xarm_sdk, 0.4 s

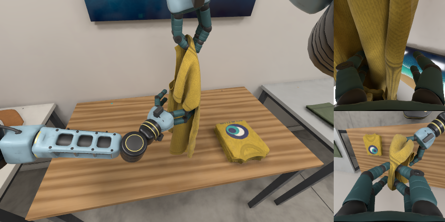R 520 -91 562, 10 -25 -96, -9 96 -26, 0, tips 18 -3 132, 19 11 132, -19 6 132, -19 -8 133. L 537 -63 363, 79 -61 4, 61 79 0, 100, tips 19 58 131, 19 -58 131, -19 -58 131, -19 58 132. Base. Head -3 42. Camera 138 -4 685, 74 -4 -67, -5 -100 0
right.set_servo_cartesian([520.1, -90.7, 561.8, -164.7, 4.4, -173.6])
right.set_gripper_position(0)
right.move_thumb(18.0, -3.2, 131.8)
right.move_index(18.6, 11.3, 132.1)
right.move_middle(-18.6, 6.3, 132.0)
right.move_ring(-18.6, -7.7, 132.6)
left.set_servo_cartesian([537.1, -63.4, 363.3, 4.7, 87.9, -33.3])
left.set_gripper_position(761)
left.move_thumb(18.7, 57.8, 131.5)
left.move_index(18.6, -58.4, 131.5)
left.move_middle(-18.6, -58.1, 131.3)
left.move_ring(-18.6, 58.2, 131.5)
base.move(0.0, 0.0, 0.0)
head.move(-3.1, 42.0)

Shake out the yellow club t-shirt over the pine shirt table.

right.set_servo_cartesian([520.1, -90.6, 562.0, -164.7, 4.4, -173.6])
right.move_thumb(18.6, 25.1, 112.3)
right.move_index(18.6, -30.2, 101.4)
right.move_middle(-18.6, -32.5, 100.7)
right.move_ring(-18.6, 32.0, 100.7)
left.set_gripper_position(759)
left.move_thumb(18.7, 57.7, 131.5)
left.move_index(18.6, -58.3, 131.6)
left.move_ring(-18.6, 58.1, 131.6)
